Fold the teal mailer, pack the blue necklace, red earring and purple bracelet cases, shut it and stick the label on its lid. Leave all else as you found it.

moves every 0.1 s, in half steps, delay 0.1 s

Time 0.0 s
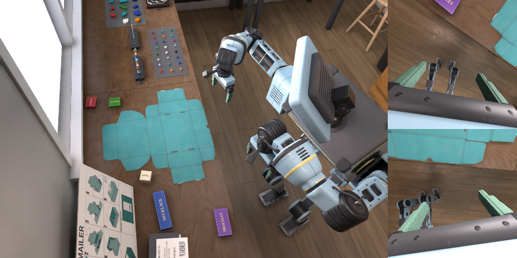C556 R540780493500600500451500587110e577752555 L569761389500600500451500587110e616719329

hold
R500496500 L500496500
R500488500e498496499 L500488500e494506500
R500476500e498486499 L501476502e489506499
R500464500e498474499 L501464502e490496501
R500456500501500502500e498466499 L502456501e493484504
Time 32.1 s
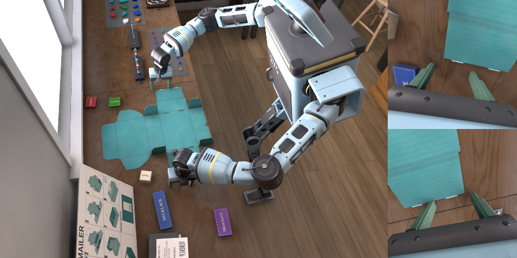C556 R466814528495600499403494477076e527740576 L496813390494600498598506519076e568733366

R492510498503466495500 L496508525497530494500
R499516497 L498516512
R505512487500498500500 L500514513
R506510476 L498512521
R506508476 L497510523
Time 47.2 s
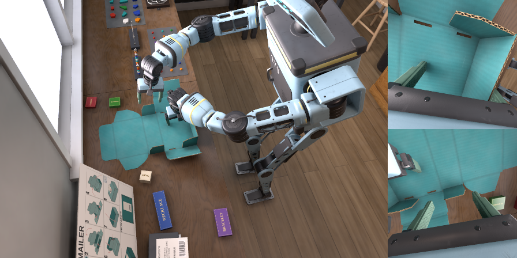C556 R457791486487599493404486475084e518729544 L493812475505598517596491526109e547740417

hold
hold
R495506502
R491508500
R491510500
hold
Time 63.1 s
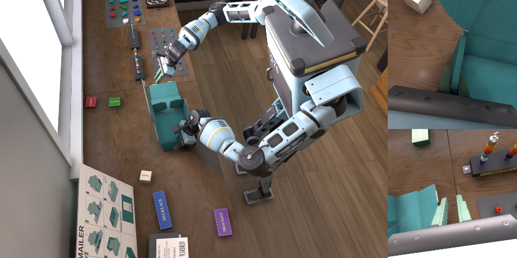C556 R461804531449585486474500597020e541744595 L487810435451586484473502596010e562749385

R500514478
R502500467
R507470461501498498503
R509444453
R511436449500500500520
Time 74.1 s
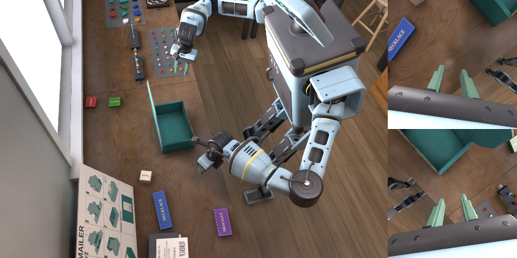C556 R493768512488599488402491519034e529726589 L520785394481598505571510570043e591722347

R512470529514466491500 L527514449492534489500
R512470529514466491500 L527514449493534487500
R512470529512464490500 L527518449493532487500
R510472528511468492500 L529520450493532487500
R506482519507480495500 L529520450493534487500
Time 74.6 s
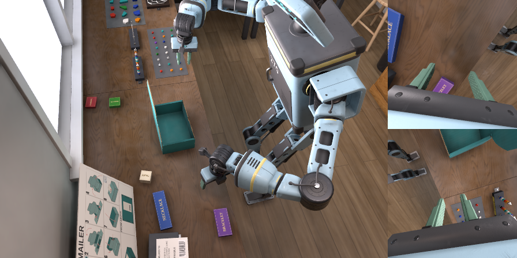C556 R496759519499600498401498485034e528720590 L528789381493600503589505544075e598720344

R503494506 L525518452495532488500
L516512470497520494500
hold
L500500500498500499500
hold
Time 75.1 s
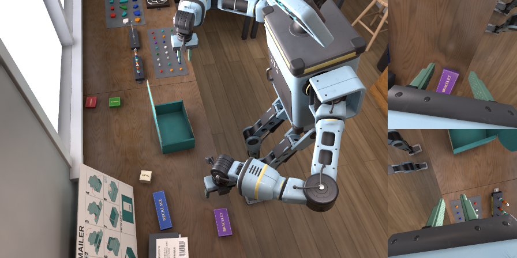C556 R497758521500600500402500479034e528719590 L532792372500600500596500527075e601720343

hold
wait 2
R500500500 L498498499
R500498500 L498496499e498492499
hold
R500498500
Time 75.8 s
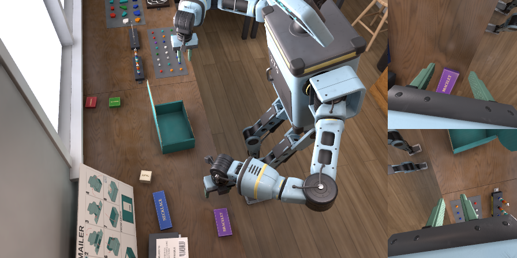C556 R497757521500600500402500480034e528719590 L532792372500600500596500527075e601719343

hold
hold
B502500500
B509500500
B522500499
B536500499
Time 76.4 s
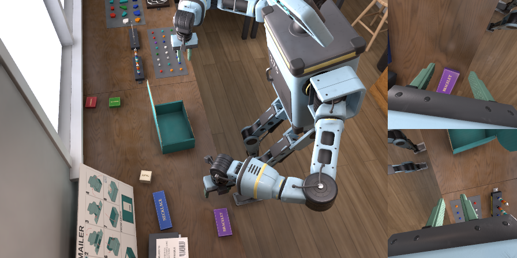C556 R496757521500600500402500480034e527719590 L531791372500600500596500527075e599719343

B547499499
B555499499
B560499498
B562499498
B559499499
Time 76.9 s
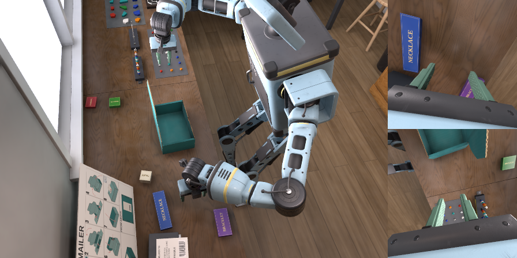C556 R471757517500600500402500480034e502719585 L505792368500600500596500527075e573719338

B553500499
B544500499
B532499499
B519499500
hold
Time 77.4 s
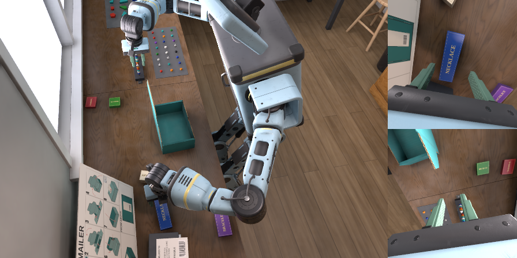C556 R443757512501600500402501481034e476719581 L477792363501600500596499526075e546719333

hold
hold
hold
hold
hold
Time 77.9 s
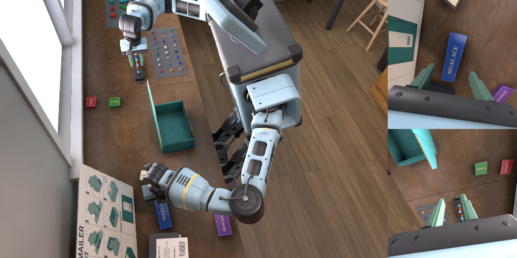C556 R443757512500600500402500480034e475719580 L477792363500600500596500526075e545719333

hold
hold
L503522499
L504546497
L506556497
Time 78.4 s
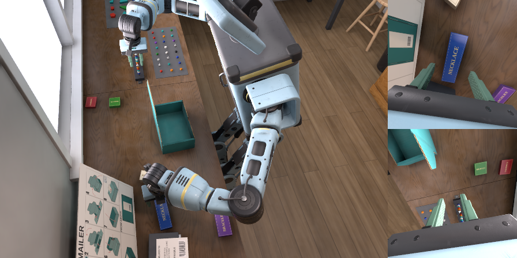C556 R443757512500600500402500481034e474719580 L476793363500600500596500526075e545720333

L506554497
L505552498
L504550500
L503546499
L503538499
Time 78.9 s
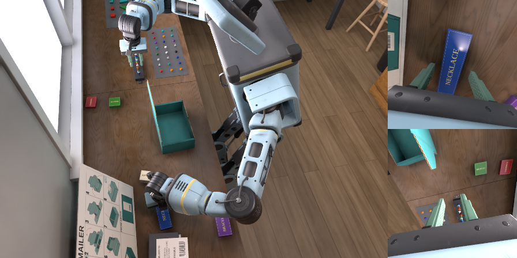C556 R443757512500600500402500481034e474719580 L478808362500600500596500526075e544725335

L500522500
hold
hold
L500500500500500500467
hold
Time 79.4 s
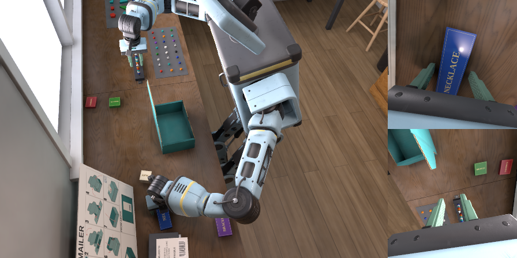C556 R443757512500600500402500481034e474719580 L478813362500600500596500526075e543727335

hold
hold
L500496500
L500478500
L500462500500500500492
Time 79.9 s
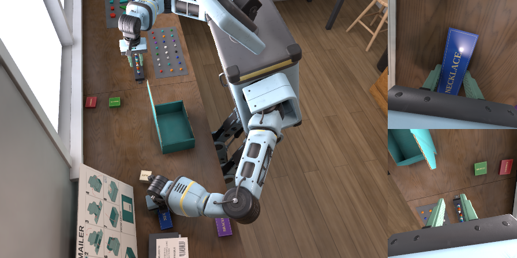C556 R443757512500600500402500481034e474719580 L478813362500600500596500526047e543727335

L500470500
hold
hold
hold
hold
hold
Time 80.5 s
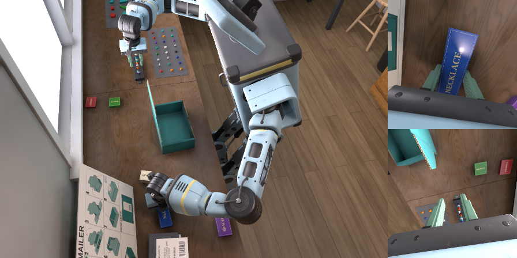C556 R443757512500600500402500480034e474719580 L478808362500600500596500526047e544725335

L502454510500500500504e505478494
L503406520e513462489
L504386522e513460489
L506390523500500500500e508466493
L505392525e505468496
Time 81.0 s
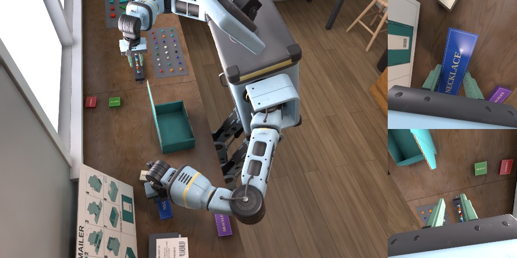C556 R443757512500600500402500480034e474719580 L479789366500600500596500526047e546719333

L503390524e499466497
L507392526
L507394531
L509404548
L514418568
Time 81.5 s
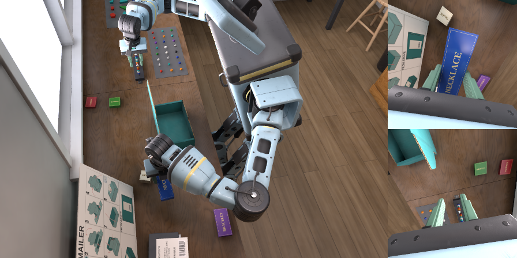C556 R443757512500600500402500480034e474719580 L481760374499600500597501526047e546711332

L519444589
L522470601e444484521
L524488607e436488528
L524496609e432492532
L524500609
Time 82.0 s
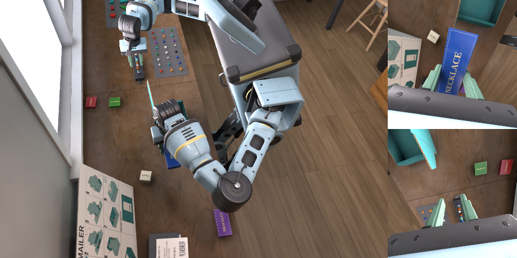C556 R443757512500600500402500480034e474719580 L486749399500600499597501526047e533706337

L524502609
L523510609
L522522606503502499500
L521546594e433518564
L520568580e444530561
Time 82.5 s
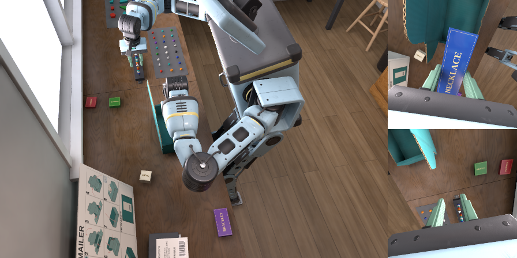C556 R443757512500600500402500481034e474719580 L493753429500600500597500525047e511706352

L515586562
L511598548
L507602542
L501598546
L482576561
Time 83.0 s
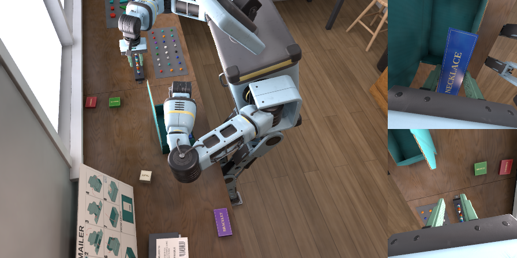C556 R443757512500600500402500480034e474719580 L496778444500600500597500525047e500720366

L463558576
L457560575e472530576
L464574560
L479590532
L493598510
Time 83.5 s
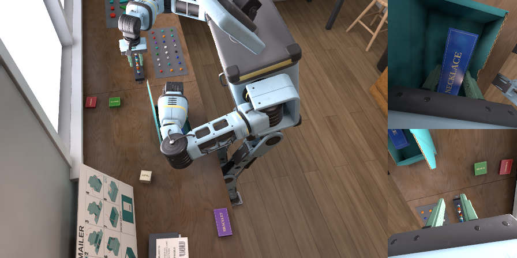C556 R443757512500600500402500481034e474719580 L487797462501600500597499525047e494732384

L498580499
L501552498499502502518
L501524498
L501506498500500500500
hold
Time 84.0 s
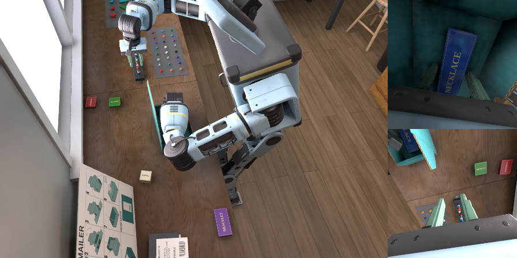C556 R443757512500600500402500480034e474719580 L487813462500600500597500525065e496741388

hold
hold
R479514498503486504540 L499456502
R456530493503472506540 L501412498e484450487
R446536490505466507540 L506396489
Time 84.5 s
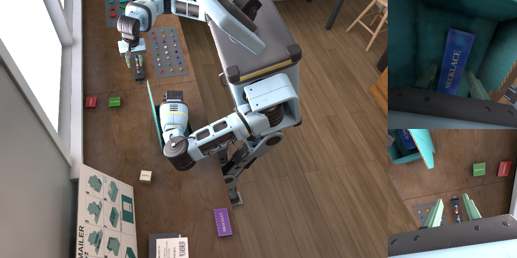C556 R440759512499600501404499474050e474719580 L487806462500600500597500525065e496740387

R446534490505466507534 L515408476
R448534491505466507500 L528430449
R448534491505466507500 L537452424501502498494
R448536491507466508500 L524458411
R448534491506466510500 L499458410500502500494
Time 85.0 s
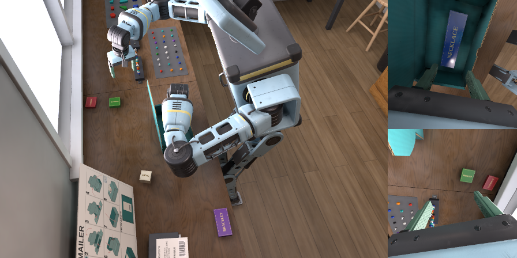C556 R425769509492600505417496444091e471722573 L493786449500600500597500524059e497727374

R446534490504466509500 L473454414498502499494
R446534490505466507500 L456454419498502499494e542452436
R448534491505466507500 L451452421500502500494
R448534491504466509500 L451452421500502500494
R448534491504466509500 L451452421498502499494
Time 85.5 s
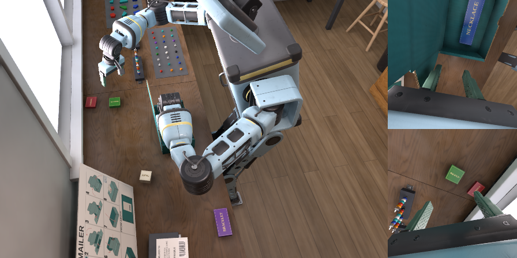C556 R411779507483598506440494420091e468724566 L484773426500600501598500522044e509716355

R447532489504466509500 L451452421498502499494
R446534490505468507500 L449452420500502500496
R447534489505468507500 L449454420499502502500
R447534489504466509500 L451454421
R448534491504466509500 L454456427498502499500
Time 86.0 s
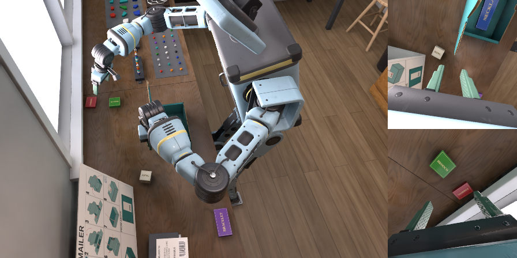C556 R397788504475597504468495405091e466727557 L471760404500600500598500520037e519709345

R448534491504466509500 L471472456
R447532489506466510500 L489490486
R447532489507466508500 L498500499499500502500
R452530489505468507500 L500500500
R470520493502480505500
